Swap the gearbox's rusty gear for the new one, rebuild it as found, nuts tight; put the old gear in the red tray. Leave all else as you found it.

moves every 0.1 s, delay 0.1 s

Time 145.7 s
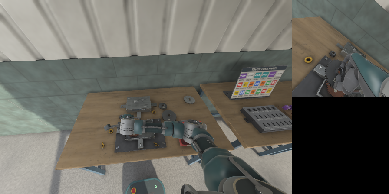C547 R458660329492600500479498598014t519527607i518567609m506545563r490542556l478542551e549614298 E492547

R446512493500488500500e457501502
R447514493500489501500e457500500
R447515493500489501500e456499497
R447516493501488501500e454497495
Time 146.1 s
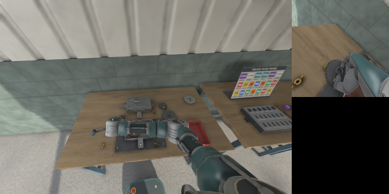C547 R436667326492600498462499593014t519527607i518567609m506545563r490542556l478542551e531614298 E492547

R448518493501488501500e453496492
R450521494500489501500e453496488
R458523495500491501500e456497486
R468525495500493501500e463497484
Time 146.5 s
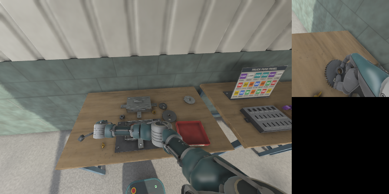C547 R414676324492600497447499585014t519527607i518567609m506545563r490542556l478542551e511612293 E492547

R483520497e476499487
R495513498e489501493
R502508499501500500500
R502505499
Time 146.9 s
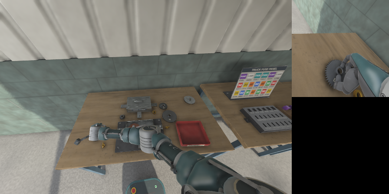C547 R408685323492600497443498582014t519527607i518567609m506545563r490542556l478542551e505612289 E492547

R501502499
hold
hold
R501503499t500512495i502486493
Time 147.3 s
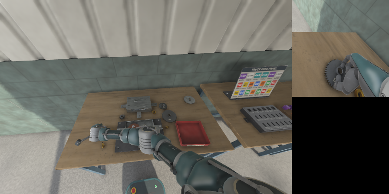C547 R407685323492600497443498582014t519527607i518567609m506545563r490542556l478542551e504612289 E492547

R501504499500500500500t500501500i500499500
Rt500499500i500501500
Rt500498500i500502500
Rt500497500i500502500
R501502500t500496500i500503500
R502499499t498491501i498509500m500499504r500500503l500499503
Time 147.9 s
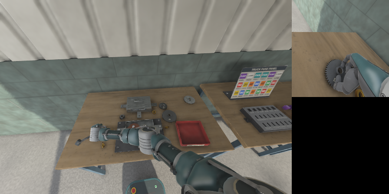C547 R407685323492600497443498582018t519524606i518569608m506545563r490542556l478542551e504612289 E492547

R504494499t497489502i498511500m500500506r500499504
R515484501500503500500t497492500i498507499m500500506r500498508l501498506
R529476503500506500500t499499499i500501499m500500506l500499503
R542476505500509500500t500502499i500498500m500499505l500500503
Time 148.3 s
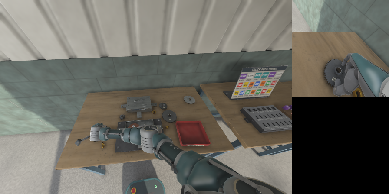C547 R412681324492600497446498584032t516515607i516579608m506545569r490540562l478540555e513614292 E492547

R547479505500510500500m500499504r500500502l500500502e545503514
R549483504500511500500r500500502e545502511
R549485505500511500500e544502507
R550488504500511499500l501500501e543502504
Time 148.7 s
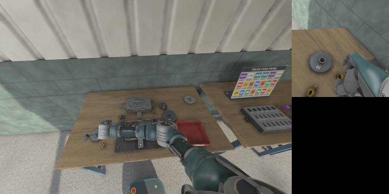C547 R431672326491600499459498591028t516517607i516577608m506544574r490540566l478540558e532615297 E492547

R550489504500511499500e542500502
R550490505500511499500
R550491505499511500500l500499501
R551493505499511500500
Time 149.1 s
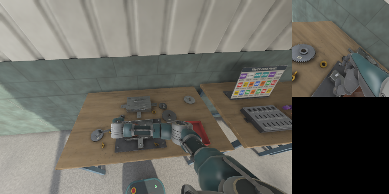C547 R453667328491600500474498597028t516517607i516577608m506544574r490540566l479540559e550616296 E492547

R550496505500510499500e539496495
R544501504500509499500e533495494
R535507503500508499500e526497492
R519514501500505499500e514501493
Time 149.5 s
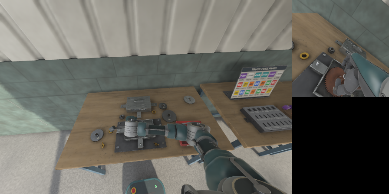C547 R473667331491600501489498599028t516517607i516577608m506544574r490540566l478539559e564614293 E492547

R505517500
R499518499
R499518499
R499514498
